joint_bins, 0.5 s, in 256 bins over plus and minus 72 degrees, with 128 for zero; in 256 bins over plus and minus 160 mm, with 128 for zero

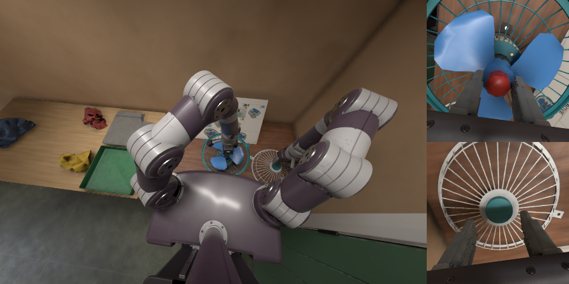R joints 30 25 45 106 -1 4 -30, 302 -331 114, -1 0 -100, -1 100 0, 63. L joints -40 24 35 105 0 16 -43, 312 -23 161, 0 0 -100, 99 13 0, 42. Torso joints 776. Base. Camera 4 6 872, 45 6 -89, 13 -99 0

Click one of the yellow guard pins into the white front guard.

128 131 135 121 127 125 129 171 130 124 123 134 128 132 129 114 130 128 128 128
